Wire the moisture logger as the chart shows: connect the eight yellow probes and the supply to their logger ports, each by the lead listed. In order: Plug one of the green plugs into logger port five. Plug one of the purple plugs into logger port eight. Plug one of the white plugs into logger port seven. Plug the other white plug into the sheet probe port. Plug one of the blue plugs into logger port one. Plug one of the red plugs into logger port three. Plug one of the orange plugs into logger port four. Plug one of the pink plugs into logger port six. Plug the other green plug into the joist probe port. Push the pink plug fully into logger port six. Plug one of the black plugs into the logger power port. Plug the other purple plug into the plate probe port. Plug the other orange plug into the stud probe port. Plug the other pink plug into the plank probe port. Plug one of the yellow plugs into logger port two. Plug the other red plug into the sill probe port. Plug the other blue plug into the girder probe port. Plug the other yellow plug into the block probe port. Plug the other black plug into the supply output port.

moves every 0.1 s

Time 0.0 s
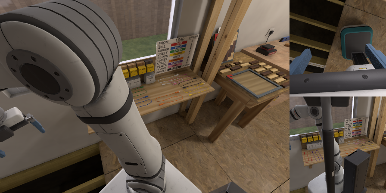C546 R391609302500600501570499572110e477517285 E454546

hold
E510498
E535493
E568486
E597480
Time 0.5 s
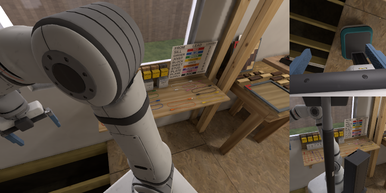C544 R405610318501600501581499559110e486518287 E464544

E612476
E609477
E586482
hold
hold
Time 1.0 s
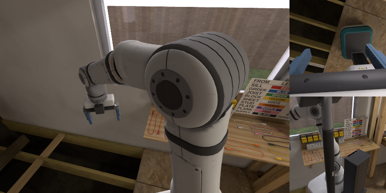C538 R455612349501600500599499516110e513520285 E490538

hold
hold
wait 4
B500500496
B501500489
B501500480
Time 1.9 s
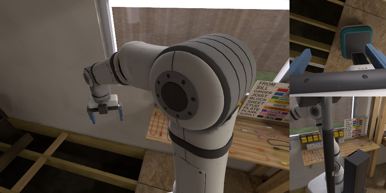C538 R457612350501600500599499514110e514520285 E491538

B501500469
R501500500 B501500460
B502499451
R501500501 B502499442
B502499432
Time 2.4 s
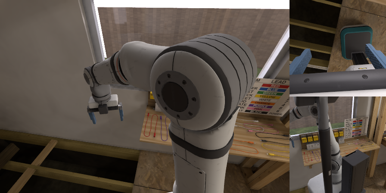C538 R457612350501600500599499514110e514520285 E491538

B503499424
B504498417
R501500501 B503498408
B503498401
B503496395
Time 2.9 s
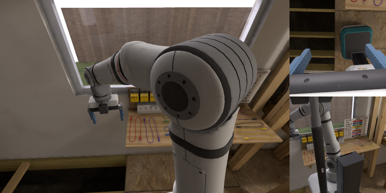C538 R458612350501600500599499514110e514520285 E491538

B505494391
R502501503 B503495386
R499500499500501500500 B503494380
B506491384
B506490384
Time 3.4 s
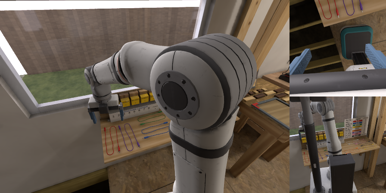C538 R458612351501600500599499513110e515520286 E491538

B503494382
B503490383
B507484394
B504488394
B504487388
